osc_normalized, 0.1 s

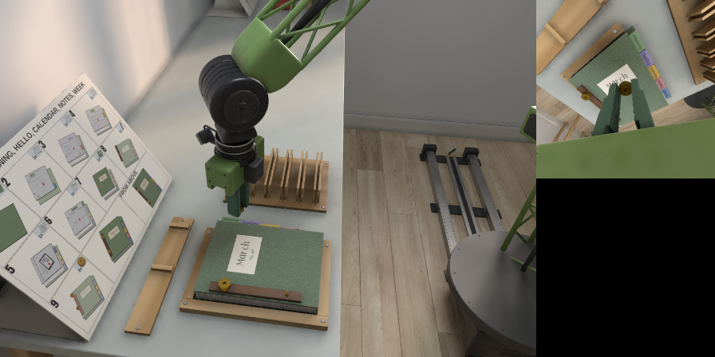R 981 1 109, 0 0 -100, -74 -67 0, 19. Base. Camera 1116 552 659, -25 -72 -64, -95 32 1

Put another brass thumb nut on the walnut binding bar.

[-0.027, 0.134, -0.009, -0.001, 0.002, 0.208, 1.00, 0.000, 0.000, 0.000]
